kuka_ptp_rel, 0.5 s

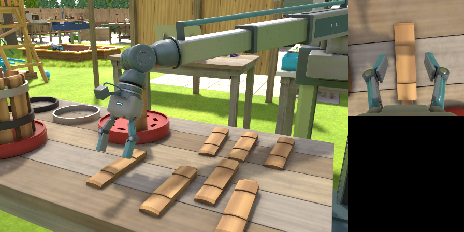R joints 32 85 223 234 14 -61 147, 930 -493 58, 46 -4 -89, -7 -100 1, 66. Torso joints 634. Base. Camera 1483 -70 372, -86 -41 -32, -43 90 0

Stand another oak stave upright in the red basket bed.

PTP_REL {A1 -0.20, A2 0.15, A3 3.8, A4 3.7, A5 -1.02, A6 -2.11, A7 0.45}
